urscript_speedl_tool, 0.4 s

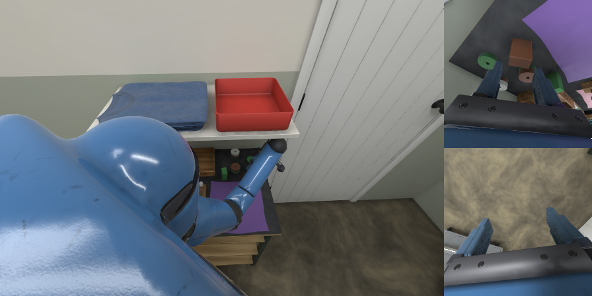R 627 783 -88, 0 100 0, -62 0 78, 94. L 154 694 555, -26 92 29, -75 0 -66, 53. Head 52 46. Camera 776, 0 72 70, 100 0 0

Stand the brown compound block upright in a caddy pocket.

speedl(in_tool([0.000, 0.000, 0.000, 0.00, 0.00, 0.00]), a=5) # right
rq_move(0) # right
speedl(in_tool([0.012, 0.000, 0.027, 0.00, 0.00, 0.00]), a=5) # left
rq_move(110) # left
set_head([0.00, 0.00])
